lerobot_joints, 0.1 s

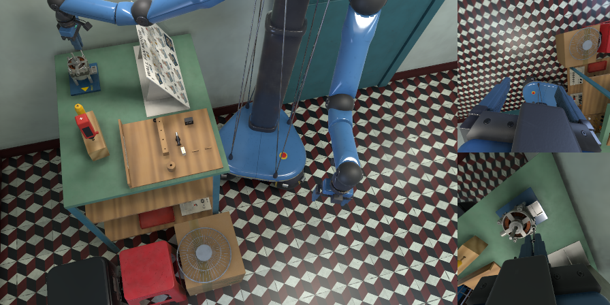R joints 88 54 44 0 -98 0, 102 -849 183, 0 0 -100, -100 -3 0, 8. L joints 2 28 81 0 -109 -2, 594 231 130, 0 0 -100, 0 -100 0, 94. Torso joints 742. Base. Camera 1103 -108 1356, -46 -3 -89, -15 99 4
{"right_j1.pos": 88.1, "right_j2.pos": 53.7, "right_j3.pos": 44.0, "right_j4.pos": 0.2, "right_j5.pos": -97.7, "right_j6.pos": -0.1, "right_grip.pos": 8, "left_j1.pos": 1.7, "left_j2.pos": 28.0, "left_j3.pos": 81.4, "left_j4.pos": 0.0, "left_j5.pos": -109.4, "left_j6.pos": -1.7, "left_grip.pos": 100, "t1.pos": 741.9, "forward.pos": 0.0, "left.pos": 0.0, "turn_left.pos": 0.0}

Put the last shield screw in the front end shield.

{"right_j1.pos": 88.1, "right_j2.pos": 53.5, "right_j3.pos": 42.7, "right_j4.pos": 0.2, "right_j5.pos": -96.2, "right_j6.pos": -0.1, "right_grip.pos": 0, "left_j1.pos": 1.7, "left_j2.pos": 28.0, "left_j3.pos": 81.4, "left_j4.pos": 0.0, "left_j5.pos": -109.4, "left_j6.pos": -1.7, "left_grip.pos": 100, "t1.pos": 741.9, "forward.pos": 0.0, "left.pos": 0.0, "turn_left.pos": 0.0}
